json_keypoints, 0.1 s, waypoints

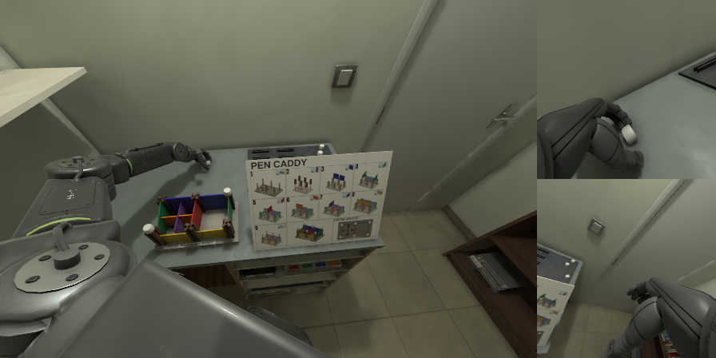R 525 -265 486, 0 0 -100, 100 0 0, 81, tips 13 -11 103, 18 89 104, 3 90 105, -10 90 102, -24 88 86. L 571 525 17, 16 -31 -94, -88 -48 1, 41, tips 12 -12 105, 20 -66 106, 5 -67 105, -8 -33 55, -18 -33 50. Base. Head 23 49. Camera 126 32 598, 61 26 -75, 39 -92 0
{"right": {"points": [525.7, -264.7, 605.6, 475.1, -264.7, 485.8, 575.7, -264.7, 485.5], "thumb": [12.6, -10.5, 103.2], "index": [17.7, 89.0, 104.3], "middle": [3.4, 89.6, 105.3], "ring": [-10.5, 89.9, 102.2], "little": [-23.6, 87.9, 85.7]}, "left": {"points": [551.6, 563.0, 129.6, 544.2, 510.8, 17.5, 597.9, 539.8, 17.1], "thumb": [12.4, -12.5, 104.5], "index": [20.0, -65.6, 105.5], "middle": [5.4, -66.5, 105.4], "ring": [-8.4, -33.4, 55.1], "little": [-17.6, -32.6, 50.1]}, "base": [0.0, 0.0, 0.000], "head": [0.400, 0.850]}

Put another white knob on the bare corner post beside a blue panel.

{"right": {"points": [525.7, -265.6, 605.4, 475.3, -265.6, 485.5, 575.9, -265.6, 485.4], "thumb": [12.5, -10.3, 103.3], "index": [17.8, 89.0, 104.3], "middle": [3.3, 89.6, 105.3], "ring": [-10.6, 89.9, 102.2]}, "left": {"points": [543.4, 578.1, 122.2, 544.3, 512.2, 17.4, 598.0, 541.7, 17.2], "thumb": [12.7, -12.0, 104.5], "index": [20.0, -65.8, 105.5], "middle": [5.7, -66.7, 105.4], "little": [-17.3, -32.5, 50.3]}, "base": [-0.1, 0.2, 0.001]}
